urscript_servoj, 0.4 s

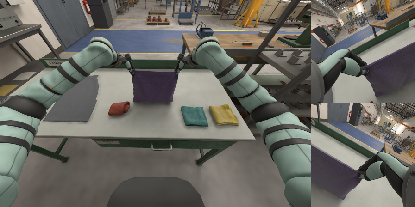R joints 69 42 -33 92 76 -90 84, 628 -108 447, 9 36 -93, 100 -3 9, 0, tips 10 31 105, 18 38 104, 4 41 106. L joints 73 49 -43 93 79 -81 85, 629 119 447, 10 -36 -93, -99 -4 -9, 0, tips 12 -34 104, 18 -42 105, 3 -41 105. Torso joints 246. Base. Head 0 42. Camera 142 0 752, 65 0 -76, 0 -100 0
servoj([1.1957, 0.7285, -0.5827, 1.6005, 1.3274, -1.5729, 1.4621]) # right
rq_move(255) # right
set_thumb([0.010, 0.031, 0.105]) # right
set_index([0.018, 0.038, 0.104]) # right
set_middle([0.004, 0.041, 0.106]) # right
servoj([1.2663, 0.8570, -0.7466, 1.6179, 1.3721, -1.4205, 1.4862]) # left
rq_move(255) # left
set_thumb([0.012, -0.034, 0.104]) # left
set_index([0.018, -0.042, 0.105]) # left
set_middle([0.003, -0.041, 0.105]) # left
set_torso([0.246])
set_base([0.000, 0.000, 0.0000])
set_head([0.0012, 0.7313])

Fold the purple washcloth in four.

servoj([1.1024, 0.7673, -0.6047, 1.7745, 1.2631, -1.5956, 1.5648]) # right
set_thumb([0.019, 0.072, 0.080]) # right
set_index([0.013, 0.014, 0.088]) # right
set_middle([0.004, 0.026, 0.096]) # right
servoj([1.1834, 0.9039, -0.7650, 1.7902, 1.2915, -1.4371, 1.5951]) # left
set_thumb([0.019, -0.072, 0.080]) # left
set_index([0.014, -0.015, 0.090]) # left
set_middle([0.004, -0.028, 0.097]) # left
set_head([-0.0016, 0.7314])
